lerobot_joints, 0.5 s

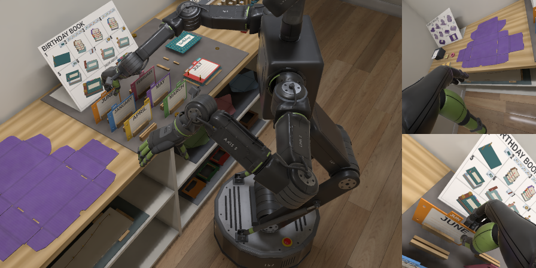R joints 90 12 -105 63 -128 76 -85, 667 -118 900, 9 -6 -99, 82 -56 11, 15, tips 15 32 124, 21 62 126, 4 62 125, -12 63 121, -27 65 109. L joints 91 88 -61 119 85 -84 31, 402 391 1098, 0 -1 -100, -100 0 0, 96, tips 15 12 123, 21 -106 124, 4 -106 125, -13 -107 122, -28 -104 102. Torso joints 396. Base. Camera 274 1145 1990, 2 -69 -73, -100 -2 -2
{"right_j1.pos": 89.8, "right_j2.pos": 12.1, "right_j3.pos": -104.6, "right_j4.pos": 62.7, "right_j5.pos": -127.9, "right_j6.pos": 76.5, "right_j7.pos": -85.2, "right_grip.pos": 16, "right_thumb_x.pos": 15.1, "right_thumb_y.pos": 32.1, "right_thumb_z.pos": 124.0, "right_index_x.pos": 20.6, "right_index_y.pos": 62.2, "right_index_z.pos": 125.6, "right_middle_x.pos": 4.4, "right_middle_y.pos": 62.3, "right_middle_z.pos": 125.2, "right_ring_x.pos": -12.4, "right_ring_y.pos": 62.7, "right_ring_z.pos": 121.5, "right_little_x.pos": -27.3, "right_little_y.pos": 64.6, "right_little_z.pos": 109.2, "left_j1.pos": 90.8, "left_j2.pos": 88.2, "left_j3.pos": -61.4, "left_j4.pos": 118.9, "left_j5.pos": 85.4, "left_j6.pos": -83.7, "left_j7.pos": 31.0, "left_grip.pos": 100, "left_thumb_x.pos": 15.1, "left_thumb_y.pos": 12.0, "left_thumb_z.pos": 123.1, "left_index_x.pos": 21.1, "left_index_y.pos": -105.7, "left_index_z.pos": 124.2, "left_middle_x.pos": 4.0, "left_middle_y.pos": -106.2, "left_middle_z.pos": 125.3, "left_ring_x.pos": -12.5, "left_ring_y.pos": -106.9, "left_ring_z.pos": 121.5, "left_little_x.pos": -28.1, "left_little_y.pos": -104.4, "left_little_z.pos": 102.2, "t1.pos": 395.7, "forward.pos": 0.0, "left.pos": 0.0, "turn_left.pos": 0.0}

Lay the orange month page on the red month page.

{"right_j1.pos": 89.8, "right_j2.pos": 12.1, "right_j3.pos": -104.6, "right_j4.pos": 62.7, "right_j5.pos": -127.8, "right_j6.pos": 76.5, "right_j7.pos": -85.2, "right_grip.pos": 2, "right_thumb_x.pos": 15.2, "right_thumb_y.pos": 37.6, "right_thumb_z.pos": 125.0, "right_index_x.pos": 20.6, "right_index_y.pos": 51.3, "right_index_z.pos": 125.9, "right_middle_x.pos": 4.4, "right_middle_y.pos": 53.9, "right_middle_z.pos": 125.4, "right_ring_x.pos": -12.4, "right_ring_y.pos": 54.2, "right_ring_z.pos": 121.6, "right_little_x.pos": -27.5, "right_little_y.pos": 56.0, "right_little_z.pos": 109.2, "left_j1.pos": 90.8, "left_j2.pos": 88.2, "left_j3.pos": -61.4, "left_j4.pos": 118.9, "left_j5.pos": 85.4, "left_j6.pos": -83.7, "left_j7.pos": 31.0, "left_grip.pos": 100, "left_thumb_x.pos": 15.1, "left_thumb_y.pos": 12.0, "left_thumb_z.pos": 123.1, "left_index_x.pos": 21.1, "left_index_y.pos": -105.7, "left_index_z.pos": 124.2, "left_middle_x.pos": 4.0, "left_middle_y.pos": -106.2, "left_middle_z.pos": 125.3, "left_ring_x.pos": -12.5, "left_ring_y.pos": -106.9, "left_ring_z.pos": 121.5, "left_little_x.pos": -28.1, "left_little_y.pos": -104.4, "left_little_z.pos": 102.2, "t1.pos": 395.7, "forward.pos": 0.0, "left.pos": 0.2, "turn_left.pos": 0.0}
